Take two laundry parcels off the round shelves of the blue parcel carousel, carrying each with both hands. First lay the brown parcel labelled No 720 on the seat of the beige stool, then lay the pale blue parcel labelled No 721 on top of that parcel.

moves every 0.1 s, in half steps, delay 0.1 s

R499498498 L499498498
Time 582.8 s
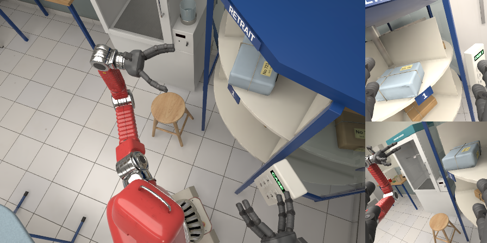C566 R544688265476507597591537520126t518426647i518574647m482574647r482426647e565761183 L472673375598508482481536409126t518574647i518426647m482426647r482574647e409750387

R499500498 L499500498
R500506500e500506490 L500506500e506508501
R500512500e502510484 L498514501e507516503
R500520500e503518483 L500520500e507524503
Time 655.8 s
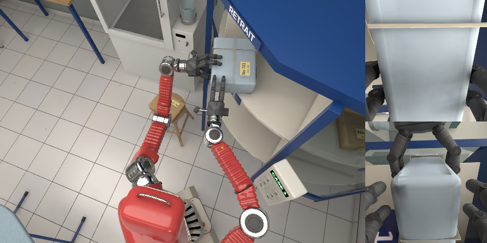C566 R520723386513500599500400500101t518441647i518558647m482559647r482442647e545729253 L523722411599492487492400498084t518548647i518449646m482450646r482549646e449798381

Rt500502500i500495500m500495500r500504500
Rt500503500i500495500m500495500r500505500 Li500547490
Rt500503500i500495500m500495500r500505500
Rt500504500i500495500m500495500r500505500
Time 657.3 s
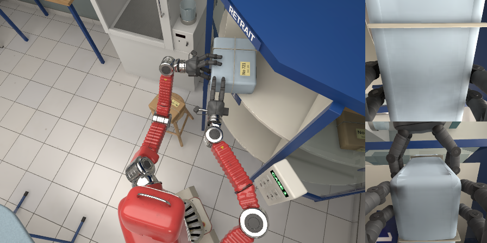C566 R520722387513500599500400500083t518449647i518549647m482549647r482450646e544729253 L523722411599492487492400498084t518548647i518449646m482450646r482549646e449797381

R498480499 L498478499499500498500
R495480497 L495476497
R495484497 L495480495
L497486497
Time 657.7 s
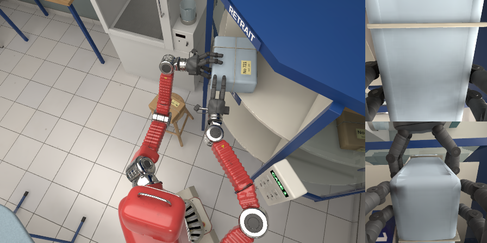C566 R520720387513501599501400501083t518449647i518549647m482549647r482449646e543726253 L523720411599493487493400498084t518548647i518448646m482449646r482549646e449795382

hold
hold
hold
hold
hold
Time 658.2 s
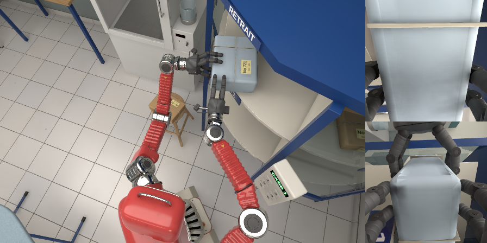C566 R520719387513501599501400501083t518449647i518549647m482549647r482449646e543726253 L523719411599493487493400498084t518548647i518448646m482449646r482549646e449794383

R497496495
hold
R495496495
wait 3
R491490490501498498500 L490488492501496496500
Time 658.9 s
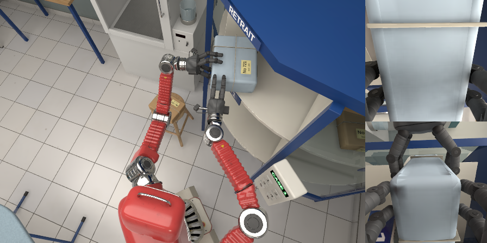C566 R520719387514501599501400500083t518449647i518549647m482549647r482449646e543726253 L523719411599493487493400498084t518548647i518448646m482449646r482549646e449795383

R486484485501494498500 L480482487501494496500
R477480477501490498500 L467478478501490496500
R469480471501488498500e513484478 L459474472501486496500e488512495
R462482465503484497500e516486475 L447476464501484496500e484516494
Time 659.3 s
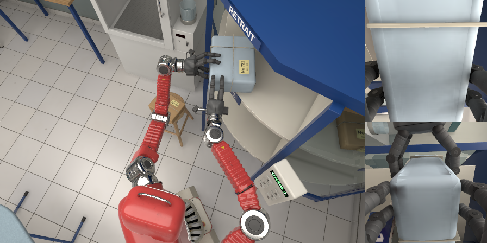C566 R518717385510501600501400500083t518449647i518549647m482549647r482449646e544725251 L520717409599492491492400498084t518548647i518448646m482449646r482549646e447795383

R457484462503480497500e520492474 L438480461501482496500e478518494
R452488459501476498500 L430484456501478498500e475522492
R447492458501476498500 L426488456501476498500e473522491
R444500459501476498500 L422496455501474496500
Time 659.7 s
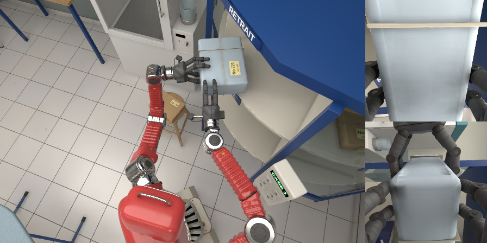C566 R509715377496500600500400500083t518449647i518549647m482549647r482449646e548722245 L507714402600492505492400496084t518548647i518448646m482449646r482549646e442798382

R443512465503476497500 L421508461501476496500
R446530477501478498500 L429528473499480498500
R453548488501482498500 L438546485499484498500
R463564500501490498500 L456560497499490498500
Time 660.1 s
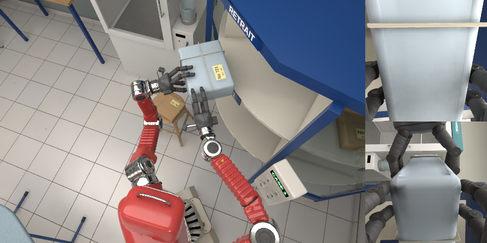C566 R497718371479499598499400499083t518449647i518549647m482549647r482449646e551725243 L491718395597491522492400494084t518548647i518448646m482449646r482549646e436804378

R473574507502494499500 L471572508
R480582511502498499500 L483580513e524576434
R487584512e499582521 L489580513e525570429
R490582509e498580515 L495578512e520564426
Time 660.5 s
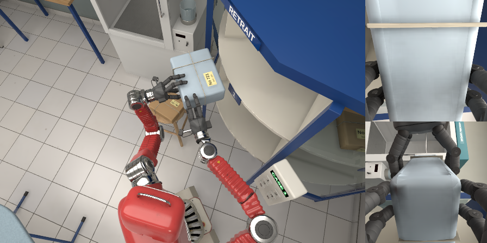C566 R491734372474499597499400499083t518449647i518549647m482549647r482449646e553742248 L484734396596491526493400494084t518548647i518448646m482449646r482549646e438819367

R491582505 L494580508e516560421
R492582502 L495578505e517556423
R494584500501500498500 L497582503e516550419
R495582497 L498578499e513544418
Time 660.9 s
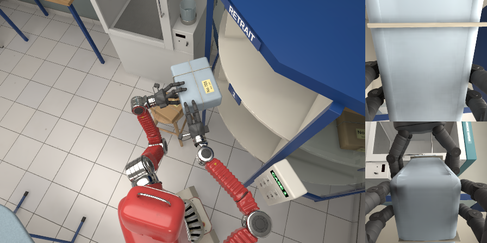C566 R489753374474499597499400499083t518449647i518549647m482549647r482450646e552759251 L483752398596491526493400494084t518548647i518448646m482449646r482549646e441831351

R494582493 L497580495e513538416
R495584491502498499500 L495582491501498498500e514536412
R495580489502496499500 L495576491501496498500e513528416
R494574487501494498500 L494570487499496498500e512522422
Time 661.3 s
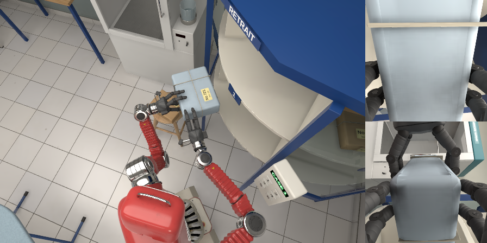C566 R488771374474499597499400499083t518449647i518549647m482549647r482449646e550776249 L482771398596491527492401494084t518548647i518448646m482449646r482549646e442839333

R494562485 L494560485499496498500e511516431
R494548487502496499500 L494544487e510510444
R495536489502496499500 L497532490501498498500e509506456
R498518492 L498516494e508504475
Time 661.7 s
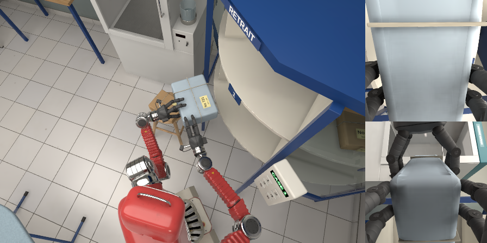C566 R487786372471499596500400499083t518449647i518549647m482549647r482449646e548789246 L480785395595491529493400494084t518548647i518448646m482449646r482549646e444843318

hold
R499496496
hold
hold
R499500496 L502496499e493506496
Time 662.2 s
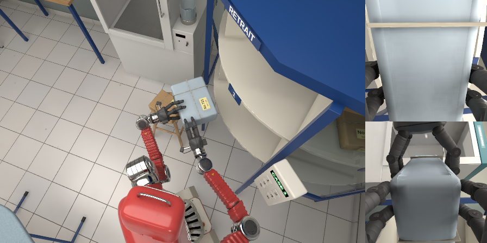C566 R487789371471499596500400499083t518449647i518549647m482549647r482449646e547792245 L480789395595491530493400494084t518548647i518448646m482449646r482549646e444843315

R499508498e495528497 L502504499e476516494
R499516498e495546495 L502514499e469526494
R499526496e495554497 L501522498499500498500e467536494
R499532496e498558499 L501530498e469540494
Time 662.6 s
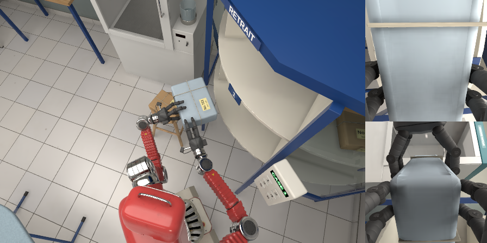C566 R487792371471499596500400499083t518449647i518549647m482549647r482449646e546797244 L480791395595491530493400494084t518548647i518448646m482449646r482549646e439847314

R499540496e495566497 L501538498e473544491
R499550498e493574496 L502546499e474544488
R499544498e493566498 L502540499e479542491
R499540496e496560499 L499536498e482540494
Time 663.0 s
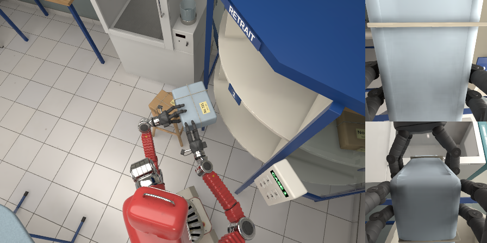C566 R488802371471499596500400499083t518449647i518549647m482549647r482449646e546810244 L480801395595492530493400494084t518548647i518448646m482449646r482549646e432856313

R497538497e498556501 L499534498e486540495
R497540497e498558501 L500536500e487540497
R499534498e501552502 L502530499e488540501
R499536496e501554502 L501532498e489540499
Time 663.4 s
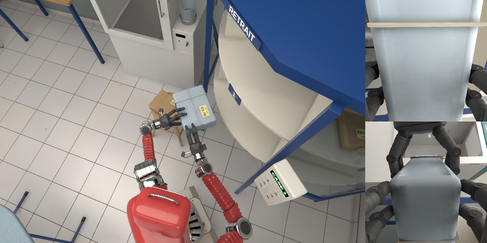C566 R488811371471499596500400499083t518449647i518549647m482549647r482450646e545823244 L480811395595492530493400494084t518548647i518448646m482449646r482549646e428865312

R499538496e500556500 L499534498e489540497
R498538499e501556502 L500536500e489540499
R498538499e501556502 L500536500e491540498
R499536496502498499500e501556502 L499534498e491540498
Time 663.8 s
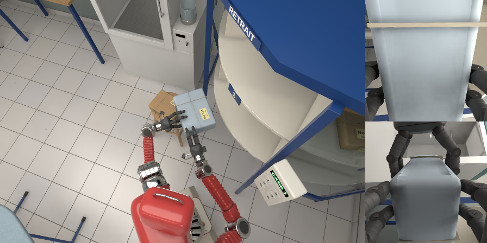C566 R488820371471499596500400499083t518449647i518549647m482549647r482449646e545835245 L480820395595492530493400494084t518548647i518448646m482449646r482549646e424873311

R499538496e501556502 L499534498e491540498
R497540497e499558502 L500536500e491540498
R498538499e499558502 L500534500e493540498
R497536497e499556502 L499532498e493538498
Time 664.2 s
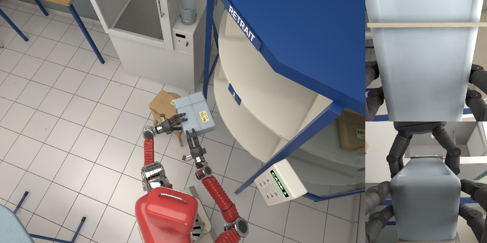C566 R488830371470499595500400499083t518449647i518549647m482549647r482449646e545847245 L480830395595492530494400494084t518548647i518448646m482449646r482549646e421882311

R499538496e501558502 L499536498e493538498
R499538498e499558502 L502536499499500498500e493540498
R498536499e499556504 L502532499e493538498
R497534497e499554504 L499530498e495536497
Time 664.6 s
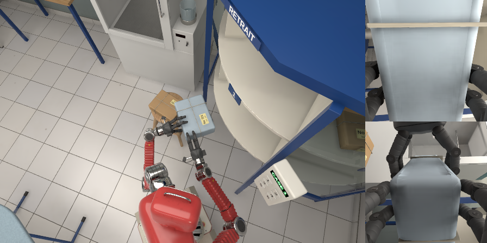C566 R488839371470499595500400499083t518449647i518549647m482549647r482449646e545859246 L480839395595492530494400494084t518548647i518448646m482449646r482549646e419890310

R497536497501500498500e499556502 L499532498e495536495
R497536497e497556503 L500532500e495534495
R497536497e497556503 L499532498e493534496
R499534498e497556503 L499530498501498498500e493534496
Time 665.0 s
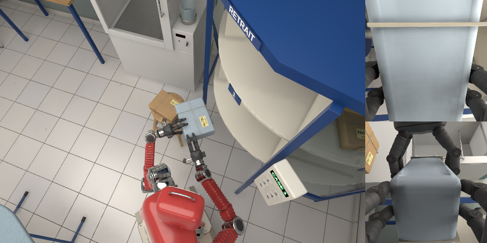C566 R488848371471500596500400500083t518449647i518549647m482549647r482450646e545871247 L480847395595492530494400494084t518548647i518448646m482449646r482549646e417897310

R497534497e497558503 L499530498e493534496
R497532497e497558505 L500528500e491534498
R497522497e498552507 L500518500e488530503
R497512497e495538505 L499508498e490518501
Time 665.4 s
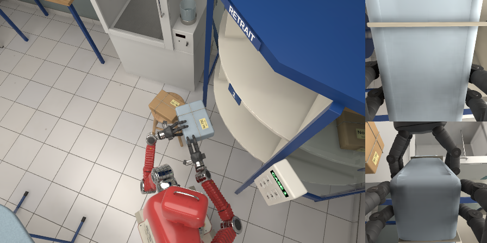C566 R488856371471499596500400499083t518449647i518549647m482549647r482449646e544883248 L480855395595492530494400494084t518548647i518448646m482449646r482549646e414904309

R497504497503498497500e494522500 L498500499501500496500e493508496
Le499500496
L500494500
hold
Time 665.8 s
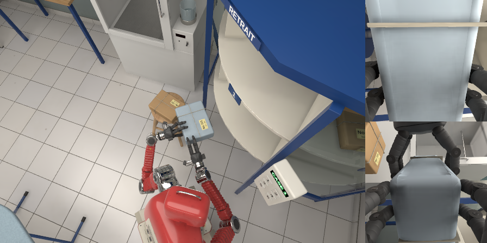C566 R487857371470499595500400499083t518449647i518549647m482549647r482449646e543888249 L480857395595491530493400494084t518548647i518448646m482449646r482549646e411906309

hold
L500496500
R499510498e489524499 L502506499e493506496
R499528498e481552497 L502524499e482514494
R499544498500500500500e477570498 L502540499500500500500e481524493
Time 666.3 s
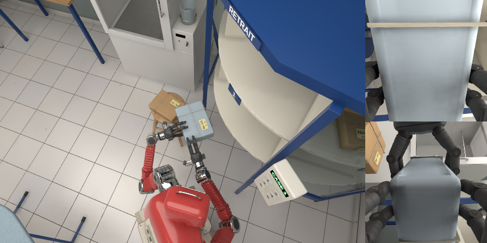C566 R487858371470499595499400499083t518449647i518549647m482549647r482449646e542890249 L480858395595491530493400494084t518548647i518448646m482449646r482549646e410906309

R499550498e476572496 L502546499e489528490
R498548499e481566497 L500544500e495530489
R498544499e485562500 L500540500e497530490
R498538499e488558501 L500534500e498532494
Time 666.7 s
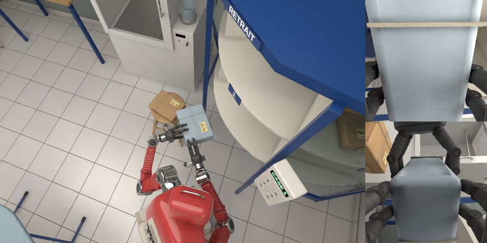C566 R488869371471499596500400500083t518449647i518549647m482549647r482449646e536905248 L480869395595492530494400494084t518548647i518448646m482449646r482549646e407911307

R497534497e488556501 L499530498e498530494
R497532497e488554503 L499526498e498530494
R497520497503498497500m500457491r500545492e487550507 L498516499501498496500e496528499
Le498516499
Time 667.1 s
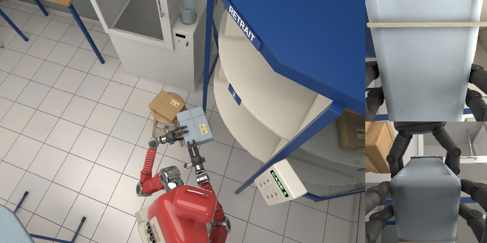C566 R488878371471499596500400500083t518449647i518549647m482549647r482449646e533917249 L480878395595493530494400494084t518548647i518448646m482449646r482549646e405917306

R497496497
hold
R498500499501500498500 L500496500501500498500
hold
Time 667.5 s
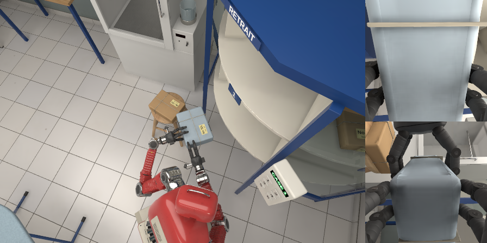C566 R487879371470499595500400499083t518449647i518549647m482549647r482449646e532921250 L480878395595492530493400494084t518548647i518448646m482449646r482549646e405919306

R497498497 Le497498497
Le474480495
Le453462494
Le447452495
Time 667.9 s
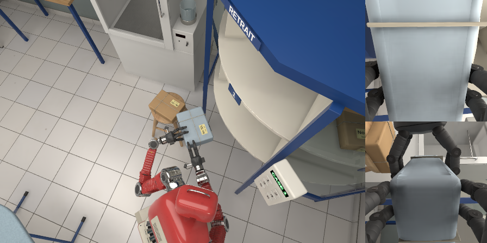C566 R487879371471499596499400499083t518449647i518549647m482549647r482450646e531921250 L480879395595491530493400494084t518548647i518448646m482449646r482549646e402917305

Le450450499
Le453450502
Le457452503
Le462454504
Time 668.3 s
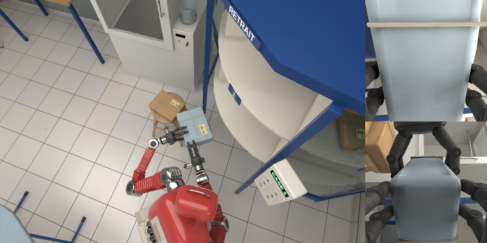C566 R487879371471499596499400499083t518449647i518549647m482549647r482450646e531921250 L480879395595491530493400494084t518548647i518448646m482449646r482549646e390905306

Le466456505
Le469454508
Le471456508
Le474456511
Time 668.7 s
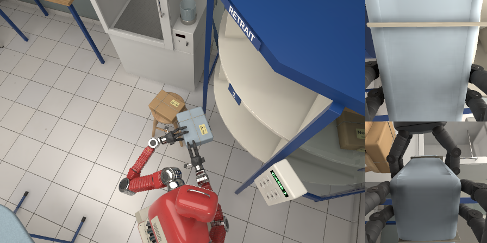C566 R487879371471499596499400499083t518449647i518549647m482549647r482450646e531921250 L480879395595491530493400494084t518548647i518448646m482449646r482549646e382894307

Le476458512
Le480462511
Le485466512
Le485464514
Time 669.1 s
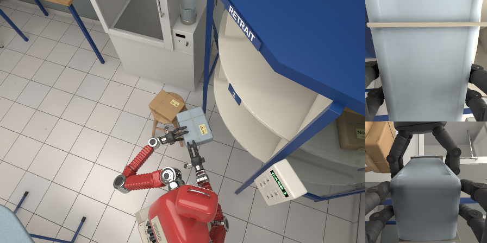C566 R487879371471499596499400499083t518449647i518549647m482549647r482449646e531921250 L480879395595491530493400494084t518548647i518448646m482449646r482549646e377884310

R495500497 L498494499e487466512
R491506498502496499500 L489500499501496498500e497486495
R483512498502492499500 L479508497501492498500
R474524497501488498500 L465520495501488498500
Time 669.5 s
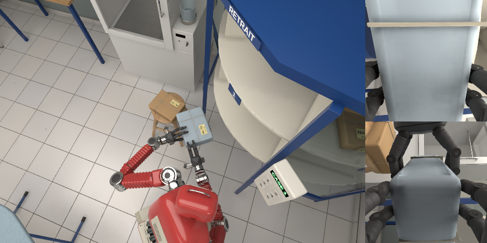C566 R487880371470499595500400499083t518449647i518549647m482549647r482450646e531921250 L479879395595491531493400494084t518548647i518448646m482449646r482549646e374877311

R466532497501484498500 L457528493501486498500
R458540499500480500500 L444538492499482498500
R452546500500478500500 L438544492499480498500
R451550501499478498500 L435548490499478498500
